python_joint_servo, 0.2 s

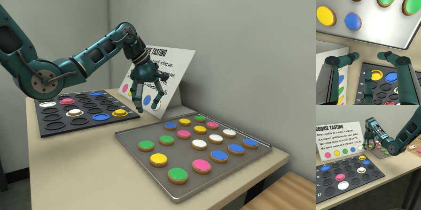R joints -1 23 98 -18 -85 -155, 551 -27 71, 0 0 -100, -88 47 0, 53, tips 0 -34 152, 30 17 152, -30 18 152. Torso joints 710. Base. Camera 140 -502 296, 67 66 -33, 72 -70 5
arm.servo_j([-0.017, 0.405, 1.714, -0.320, -1.491, -2.709])
arm.gripper.move(0.053)
arm.move_thumb(0.000, -0.034, 0.152)
arm.move_index(0.030, 0.017, 0.152)
arm.move_middle(-0.030, 0.018, 0.152)
torso.move(0.710)
base.move(0.000, 0.000, 0.000)

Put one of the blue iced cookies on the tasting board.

arm.servo_j([0.103, 0.455, 1.608, -0.232, -1.403, -2.819])
arm.move_middle(-0.031, 0.018, 0.152)
